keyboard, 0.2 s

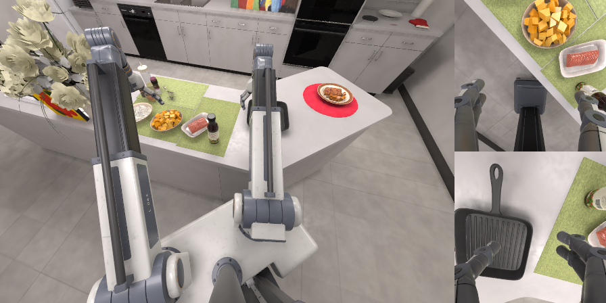R 132 530 617, -1 100 0, -99 -1 -10, 83, tips 0 -54 146, 12 47 147, -12 47 147. L -354 444 502, 0 100 0, 88 0 48, 126, tips 0 75 145, 12 -74 147, -12 -74 147. Camera 1640, 0 84 54, 100 0 0

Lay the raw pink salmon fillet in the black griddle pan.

R> a43 f7 w8 e8 x10 thumb 0 6 0 index 0 -5 0 middle 0 -5 0 L> a23 r1 s7
